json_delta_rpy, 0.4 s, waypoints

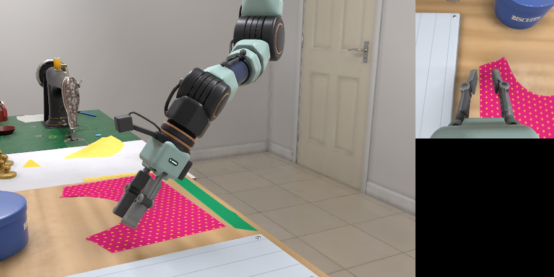R 465 -55 57, 50 -34 -80, -54 -84 1, 31. Base. Camera 1035 395 357, -86 -46 -24, -47 88 0

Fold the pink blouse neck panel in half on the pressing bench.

{"arm": {"position": {"x": 11.9, "y": -6.3, "z": -35.9}, "rotation": {"roll": 0.6, "pitch": -0.2, "yaw": -0.3}}, "base": {"forward": 0.0, "left": 0.1, "turn_left": 0.0}}
